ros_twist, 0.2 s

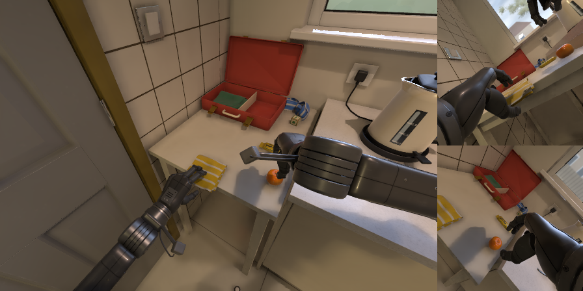R 454 -58 984, 24 2 -97, 97 5 24, 49, tips 15 15 124, 24 79 125, 6 79 125, -10 40 66, -21 39 60. L 438 172 850, 77 -27 -58, -55 18 -82, 60, tips 15 -9 125, 23 -84 126, 6 -84 125, -10 -40 66, -21 -39 59. Base. Head 13 38. Camera 117 20 1337, 71 18 -68, 23 -97 -2

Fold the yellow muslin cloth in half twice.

right_twist: {linear: {x: 0.000, y: 0.000, z: 0.000}, angular: {x: 0.00, y: 0.00, z: 0.00}}
right_gripper: {position: 0.050}
right_thumb: {thumb_x: 0.000, thumb_y: 0.000, thumb_z: 0.000}
right_index: {index_x: 0.000, index_y: 0.000, index_z: 0.000}
right_middle: {middle_x: 0.000, middle_y: 0.000, middle_z: 0.000}
right_ring: {ring_x: 0.000, ring_y: 0.000, ring_z: 0.000}
right_little: {little_x: 0.000, little_y: 0.000, little_z: 0.000}
left_twist: {linear: {x: 0.071, y: -0.024, z: -0.002}, angular: {x: 0.00, y: 0.00, z: 0.00}}
left_gripper: {position: 0.060}
left_thumb: {thumb_x: 0.000, thumb_y: 0.000, thumb_z: 0.000}
left_index: {index_x: 0.000, index_y: 0.000, index_z: 0.000}
left_middle: {middle_x: 0.000, middle_y: 0.000, middle_z: 0.000}
left_ring: {ring_x: 0.000, ring_y: 0.000, ring_z: 0.000}
left_little: {little_x: 0.000, little_y: 0.000, little_z: 0.000}
cmd_vel: {linear: {x: 0.000, y: 0.000}, angular: {z: 0.00}}
head: {pan: 0.00, tilt: 0.00}
